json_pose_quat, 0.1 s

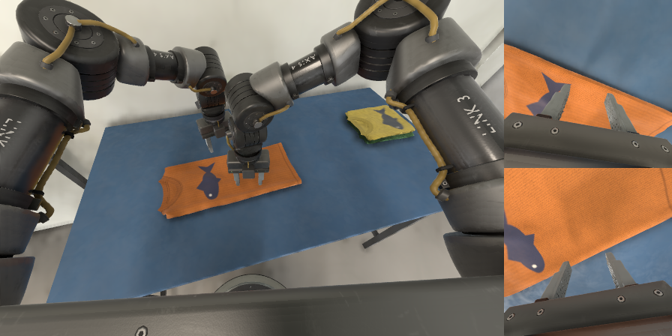R 445 -11 880, 0 -1 -100, -2 -100 1, 59. L 607 89 876, -1 0 -100, 41 -91 0, 59. Base. Head -3 53. Camera 125 -4 1367, 61 -3 -80, -5 -100 0
{"right": {"position": [0.445, -0.011, 0.880], "rotation": [0.003, 1.000, -0.012, 0.001], "gripper": 0.059}, "left": {"position": [0.607, 0.089, 0.876], "rotation": [0.002, -0.978, -0.208, 0.002], "gripper": 0.059}, "base": [0.000, 0.000, 0.000], "head": [-0.052, 0.919]}

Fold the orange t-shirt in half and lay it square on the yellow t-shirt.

{"right": {"position": [0.437, 0.010, 0.876], "rotation": [0.003, 0.999, 0.044, 0.001]}, "left": {"position": [0.607, 0.084, 0.874], "rotation": [0.002, -0.986, -0.165, 0.003]}}
